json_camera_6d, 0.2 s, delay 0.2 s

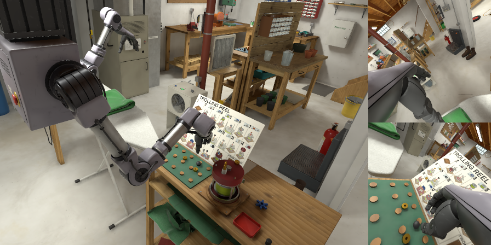R 68 123 1160, -7 86 51, 14 -50 85, 30, tips 15 24 124, 22 69 125, 5 69 125, -11 40 66, -27 38 59. L -336 -438 1459, -7 86 51, -73 30 -61, 96, tips 15 12 123, 26 -105 124, 5 -106 125, -16 -106 122, -40 -102 103. Base. Camera 805, 7 -86 -51
{"right": {"position": [0.068, 0.123, 1.160], "rotation": [-0.988, -0.132, 0.081, 0.137, -0.500, 0.855], "gripper": 0.030, "thumb": [0.015, 0.024, 0.124], "index": [0.022, 0.069, 0.125], "middle": [0.005, 0.069, 0.125], "ring": [-0.011, 0.040, 0.066], "little": [-0.027, 0.038, 0.059]}, "left": {"position": [-0.336, -0.438, 1.459], "rotation": [0.679, 0.416, -0.605, -0.731, 0.301, -0.613], "gripper": 0.096, "thumb": [0.015, 0.012, 0.123], "index": [0.026, -0.105, 0.124], "middle": [0.005, -0.106, 0.125], "ring": [-0.016, -0.106, 0.122], "little": [-0.040, -0.102, 0.103]}, "base": [0.000, 0.000, 0.000]}

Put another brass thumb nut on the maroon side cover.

{"right": {"position": [0.041, 0.125, 1.187], "rotation": [-0.984, 0.024, -0.177, -0.164, -0.515, 0.841], "gripper": 0.030, "thumb": [0.015, 0.025, 0.125], "index": [0.022, 0.069, 0.125], "middle": [0.005, 0.069, 0.125], "ring": [-0.011, 0.040, 0.066], "little": [-0.027, 0.037, 0.059]}, "left": {"position": [-0.336, -0.438, 1.459], "rotation": [0.679, 0.415, -0.605, -0.731, 0.302, -0.613], "gripper": 0.096, "thumb": [0.015, 0.012, 0.123], "index": [0.026, -0.105, 0.124], "middle": [0.005, -0.106, 0.125], "ring": [-0.016, -0.106, 0.122], "little": [-0.040, -0.102, 0.103]}, "base": [0.000, 0.000, 0.000]}
